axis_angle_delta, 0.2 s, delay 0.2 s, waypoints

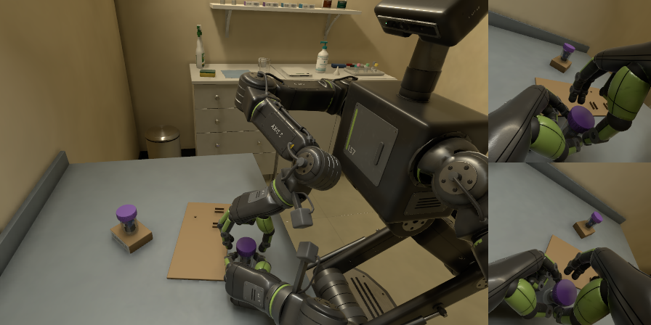R 405 130 828, 2 -1 -100, 93 -35 2, 52, tips 15 13 124, 24 79 125, 6 80 126, -10 42 60, -22 40 54. L 405 134 793, -17 -87 -46, -98 20 -1, 17, tips 15 -25 124, 15 -68 125, 7 -45 63, -10 -43 56, -22 -42 51. Base. Camera 500 518 1272, -18 -83 -53, -98 18 5

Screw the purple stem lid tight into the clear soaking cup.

right position: 0.1 0.0 0.2; rotation: -0.02 0.02 1.00 22.3; gripper: 5.1; thumb: 0.0 0.1 0.0; index: -0.1 0.0 0.0; middle: 0.0 -0.1 0.0; ring: 0.0 -0.2 0.4; little: 0.1 0.0 0.2
left position: 0.0 0.1 -0.1; rotation: -0.73 0.67 0.14 0.8; gripper: 0.2; thumb: 0.1 -2.2 -0.6; index: 0.5 2.4 -0.8; middle: 0.0 0.0 0.0; ring: 0.0 0.0 0.0; little: 0.1 0.1 0.1
base: 0.0 0.0 0.0
